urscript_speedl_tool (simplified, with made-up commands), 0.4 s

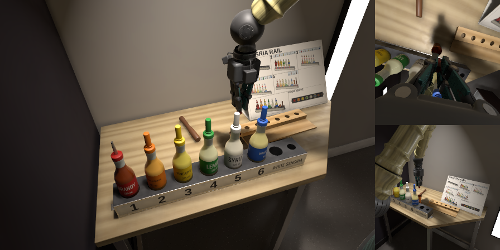R 146 393 609, 0 100 0, 96 0 27, 10. Camera 623, -4 61 79, 100 6 0

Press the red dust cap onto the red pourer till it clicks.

speedl(in_tool([-0.044, -0.219, -0.075, 0.00, 0.00, 0.00]), a=5)
rq_move(255)
